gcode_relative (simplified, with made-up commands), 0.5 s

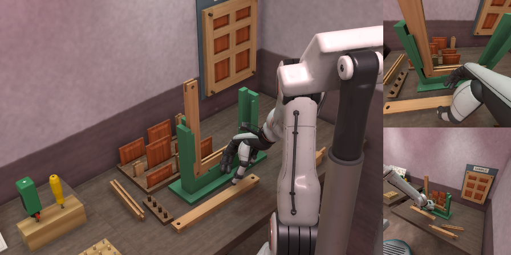R 433 -334 111, 19 46 -87, 75 -64 -18, 65, tips 21 23 176, 33 110 178, 9 110 178, -14 57 94, -31 55 84. Base. Camera -205 745 1133, 49 -67 -55, -83 -56 -5

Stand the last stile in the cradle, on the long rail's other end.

G91 G1 X-0.5 Y-5.9 Z-26.1 A-16.0 B3.3 C12.6 S65.5
